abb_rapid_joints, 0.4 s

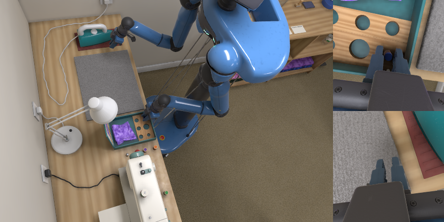R joints 17 -7 120 4 -90 -11, 458 -311 1019, 40 -4 -91, -9 -100 1, 14. L joints -17 -32 125 -9 -71 24, 319 178 941, 39 4 -92, 10 -99 0, 21. Torso joints 831. Base. Camera 562 700 2375, -24 -35 -91, -96 20 19
T_ROB_R: MoveAbsJ [16.7,-6.7,120.3,4.3,-90.1,-10.7], vmax, fine, tool0;
T_ROB_R: g_MoveTo 14.2;
T_ROB_L: MoveAbsJ [-16.7,-32.1,124.9,-8.9,-71.5,23.9], vmax, fine, tool0;
T_ROB_L: g_MoveTo 20.7;
Set_torso [830.7];
Set_base [0.0,0.0,0.0];

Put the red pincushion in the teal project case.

T_ROB_L: MoveAbsJ [-16.7,-32.3,126.4,-8.8,-72.7,23.7], vmax, fine, tool0;
T_ROB_L: g_MoveTo 20.6;
Set_base [0.0,0.1,0.0];
